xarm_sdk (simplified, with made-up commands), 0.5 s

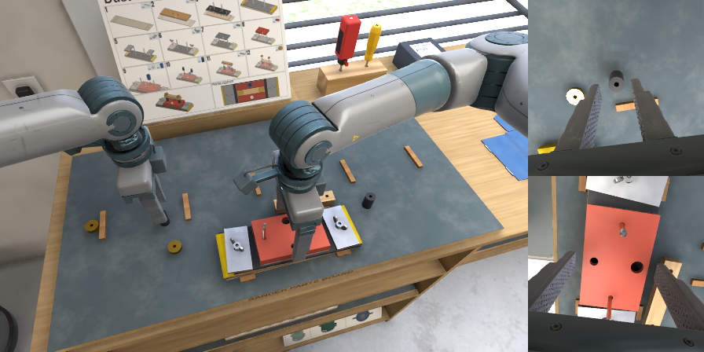R 436 -4 74, 0 0 -100, 100 -4 0, 104. L 550 239 78, 0 0 -100, 100 -4 0, 39. Base. Camera 161 124 632, 59 -16 -79, -26 -96 0
right.set_servo_cartesian([435.5, -4.1, 73.9, -179.9, 0.1, 87.7])
right.set_gripper_position(688)
left.set_servo_cartesian([549.7, 239.1, 78.3, -179.9, 0.0, 87.7])
left.set_gripper_position(262)
base.move(0.0, 0.0, 0.0)

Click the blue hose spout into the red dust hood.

right.set_servo_cartesian([497.4, -62.1, 155.6, -180.0, 0.0, 87.8])
right.set_gripper_position(554)
left.set_servo_cartesian([549.6, 239.0, 78.5, -179.9, 0.0, 87.7])
base.move(0.0, 0.1, 0.0)
